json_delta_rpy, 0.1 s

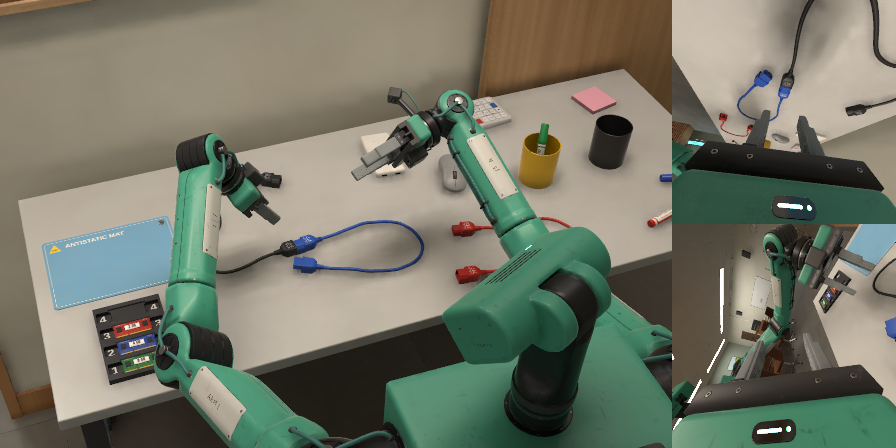R 711 -15 271, -33 94 -11, 51 7 -86, 56. L 798 146 135, 9 -55 -83, 98 19 -2, 40. Base. Camera -504 445 1349, 69 -23 -68, -31 -95 1

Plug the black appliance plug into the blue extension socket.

{"left": {"position": {"x": -0.3, "y": 0.3, "z": 1.4}}}
